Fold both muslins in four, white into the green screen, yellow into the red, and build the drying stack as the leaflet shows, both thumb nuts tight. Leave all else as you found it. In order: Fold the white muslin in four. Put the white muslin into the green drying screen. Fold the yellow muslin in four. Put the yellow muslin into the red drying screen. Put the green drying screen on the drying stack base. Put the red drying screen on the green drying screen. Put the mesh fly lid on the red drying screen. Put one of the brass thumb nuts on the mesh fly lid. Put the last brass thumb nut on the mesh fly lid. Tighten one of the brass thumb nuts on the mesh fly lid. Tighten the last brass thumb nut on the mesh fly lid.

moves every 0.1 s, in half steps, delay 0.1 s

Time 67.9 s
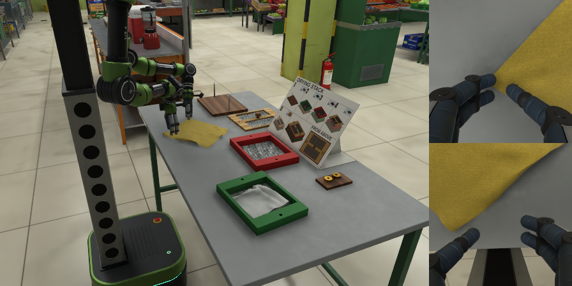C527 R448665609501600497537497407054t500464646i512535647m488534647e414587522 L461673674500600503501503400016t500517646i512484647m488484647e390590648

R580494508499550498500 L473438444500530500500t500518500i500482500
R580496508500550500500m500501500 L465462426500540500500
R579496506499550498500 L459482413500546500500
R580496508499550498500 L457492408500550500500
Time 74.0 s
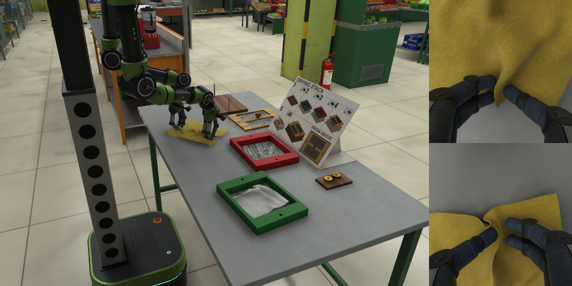C527 R492679614498600497446496416006t500489642i512512645m488512645e427590545 L449679643502600503446503416006t500511642i512487644m488488644e379590646

Rt500502500i500497500m500497500 Li500503500m500503500
Rt500502500i500498500 Lt500497500
Ri500498500m500498500 Li500502500m500502500
R497506499t500502500i500498500m500498500 L497504499i500502500
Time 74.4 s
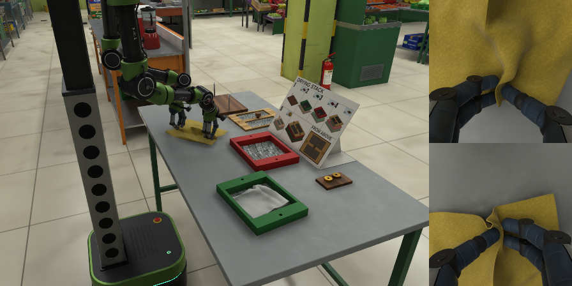C527 R492679615498600497446496416002t500491642i512510644m488510644e427590545 L450679643502600503446504416001t500509642i512490644m488491644e379590646

Rt500502500 Lt500498499i500502500m500502500
Ri500497500m500498500 Lt500497499i500502500
R497504499t500502500 Li500502500m500502500
Rm500498500 Lm500502500
Rt500503500 L497504499500500500500
Rt500503499i500496499 Li500502500m500503500
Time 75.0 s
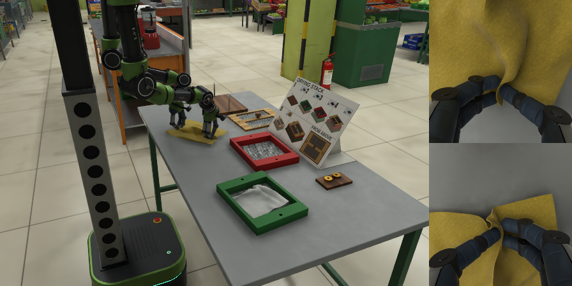C527 R492679615498600497446497416000t500492643i512510645m488509645e427590545 L450679643502600503446504416000t500508642i512492644m488491644e379590646

Rm500497499
Rt500503499
Lt500497499
hold
R497500497 L497500499
R497494497 L497494499
R495478494 L494480496
R493460490i500496499 L491462491t500497499i500502499
R487438482t500504499 L485438481i500503499m500503499
